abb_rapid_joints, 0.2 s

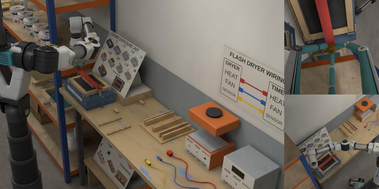R joints 74 6 -66 46 -117 94 112, 668 18 143, 0 0 -100, -22 97 0, 22, tips 0 -19 198, 15 8 198, -14 10 199. Torso joints 476. Base. Camera -1400 -1221 1331, 81 31 -50, 37 -93 1
MoveAbsJ [74.4,6.4,-65.9,46.0,-116.8,94.2,112.4], vmax, fine, tool0;
g_MoveTo 22.5;
Set_thumb [0.0,-18.7,198.5];
Set_index [15.0,7.7,198.4];
Set_middle [-14.1,10.1,198.6];
Set_torso [476.3];
Set_base [0.0,0.0,0.0];

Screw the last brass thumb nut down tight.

MoveAbsJ [73.5,6.2,-63.5,46.5,-119.2,95.0,150.6], vmax, fine, tool0;
g_MoveTo 7.7;
Set_thumb [0.0,-3.3,193.6];
Set_index [-4.1,-2.7,190.6];
Set_middle [2.0,-6.0,190.8];
Set_base [0.1,-0.1,0.0];
